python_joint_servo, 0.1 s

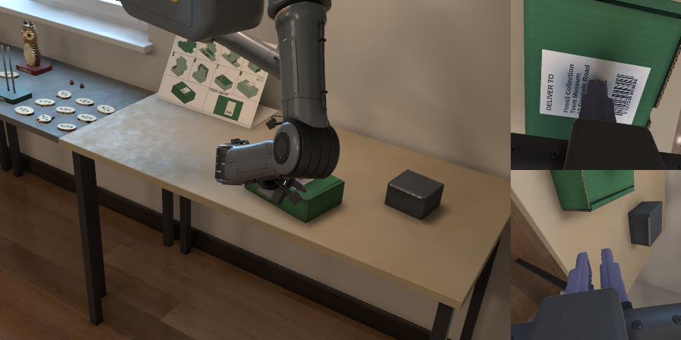R joints -31 37 -64 108 62 -16 -69, 188 -182 148, 77 0 -64, 64 0 77, 14. L joints 39 7 -84 68 -56 -40 42, 347 -50 88, 1 -14 -99, -100 0 -1, 0. Torso joints 698. Base. Camera -845 -1037 973, 62 60 -50, 72 -70 5
right.servo_j([-0.538, 0.637, -1.112, 1.887, 1.074, -0.287, -1.210])
right.gripper.move(0.014)
left.servo_j([0.676, 0.121, -1.461, 1.194, -0.980, -0.695, 0.735])
left.gripper.move(0.000)
torso.move(0.698)
base.move(0.000, 0.000, 0.000)

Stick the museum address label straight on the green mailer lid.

right.servo_j([-0.539, 0.636, -1.113, 1.887, 1.077, -0.284, -1.211])
left.servo_j([0.659, 0.142, -1.460, 1.256, -0.997, -0.724, 0.769])
